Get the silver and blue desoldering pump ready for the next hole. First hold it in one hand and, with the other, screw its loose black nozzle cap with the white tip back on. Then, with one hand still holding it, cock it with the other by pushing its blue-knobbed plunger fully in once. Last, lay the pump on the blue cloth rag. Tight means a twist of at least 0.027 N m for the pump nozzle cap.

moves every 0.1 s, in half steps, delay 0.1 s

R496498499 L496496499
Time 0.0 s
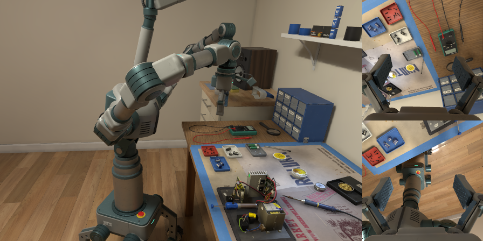C523 R540577465501600500469500405096e474542423 L555565566500600501530499595096e517549625

B502496497
B508487490
R498498493 B516475481
B523463473
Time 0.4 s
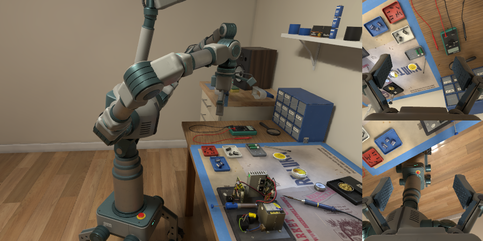C523 R540576461501600499467499406096e473542419 L557565562500600500532500595096e519549621

B527455467
B529451464
L493494496 B530451463
B528456465
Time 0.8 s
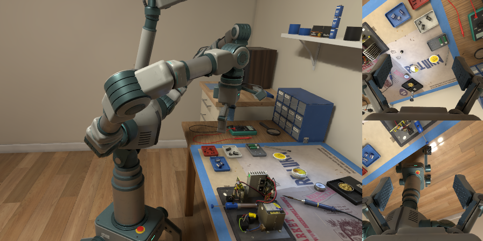C523 R537577423501600500457500409096e466543393 L564564522500600501542499591096e532548589

B523464470
L502500516 B517474478
B510485488
hold
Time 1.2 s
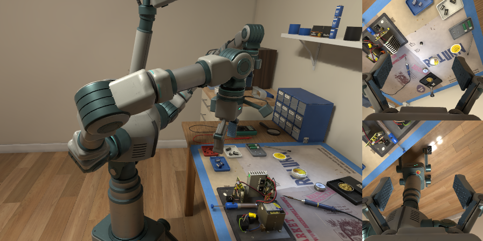C523 R532577397501600501450501413096e459542372 L566564493500600502549498587096e542549561

hold
hold
hold
hold
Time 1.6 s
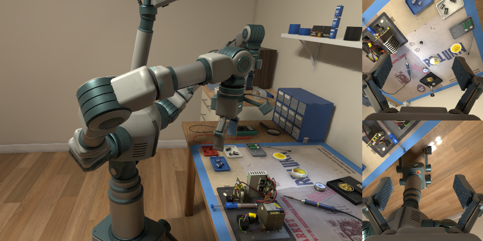C523 R533577400500600499450500413096e459542373 L568565496500600500549500587096e543549562

hold
hold
hold
hold
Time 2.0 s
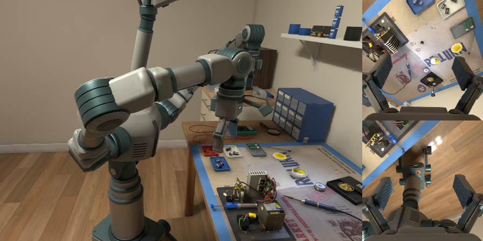C523 R532577399500600500450500413096e459542371 L567565495500600501549499587096e542549560

hold
R499506504500498500500 L503510497
R502516510500494500491 L507524493500500500491
R507530515500490500500 L517548488
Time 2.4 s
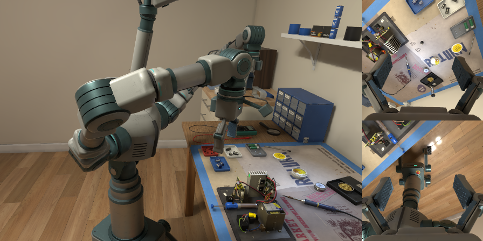C523 R533579400500600500452500412096e459543371 L568568494500600501549499587096e543550561

R512544522500486500483 L525566485500500500484
R516558529500482500500 L529580484e523528500
R518564534501478499491 L531584482499500499493e521526498
R516566535501478499500 L531586482
